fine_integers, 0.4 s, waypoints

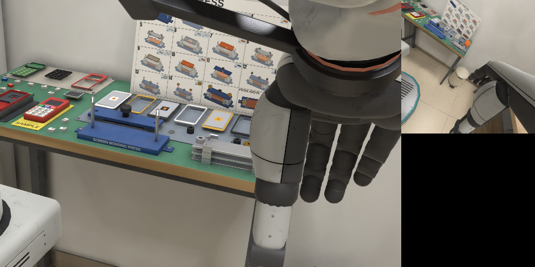R -13 -463 272, 0 0 -100, 100 0 0, 136, tips 21 -16 175, 30 148 177, 6 149 178, -18 150 173, -40 147 146. Base. Camera -378 -486 523, 87 25 -43, 32 -94 9
-1251,-46264,27162,-22198,-22187,-59,13630,2127,-1552,17526,2993,14844,17698,564,14915,17795,-1778,14969,17269,-3987,14702,14586,0,0,0

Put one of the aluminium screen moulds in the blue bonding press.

-1300,-45975,27281,-22215,-22198,-40,13630,2119,-1548,17527,2995,14843,17699,560,14914,17796,-1782,14967,17270,-3989,14700,14588,1013,-2229,0
